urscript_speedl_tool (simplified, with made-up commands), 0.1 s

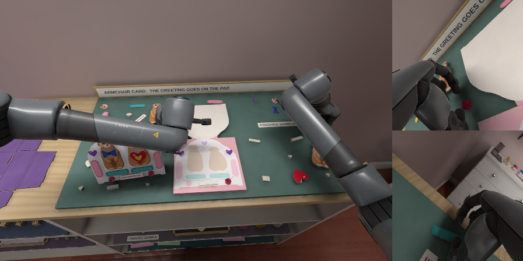R 423 523 462, 1 100 0, 99 -1 15, 10, tips 17 28 107, 26 65 109, 6 44 75, -13 41 67. L -101 520 426, -24 97 -2, 26 4 -96, 15, tips 17 -23 108, 26 -66 109, 6 -43 75, -13 -40 67. Base. Camera 553, 0 77 63, 100 0 0

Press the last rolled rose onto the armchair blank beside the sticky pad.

right: speedl(in_tool([0.000, 0.000, 0.000, 0.00, 0.00, 0.00]), a=5)
right: rq_move(228)
right: set_thumb([0.000, 0.000, 0.000])
right: set_index([0.000, 0.000, 0.000])
right: set_middle([0.000, 0.000, 0.000])
right: set_ring([0.000, 0.000, 0.000])
left: speedl(in_tool([0.000, 0.000, 0.000, 0.00, 0.00, 0.00]), a=5)
left: rq_move(225)
left: set_thumb([0.000, 0.018, -0.012])
left: set_index([-0.004, 0.017, -0.010])
left: set_middle([0.000, 0.000, 0.000])
left: set_ring([0.000, 0.000, -0.011])
set_base([0.000, 0.000, 0.00])
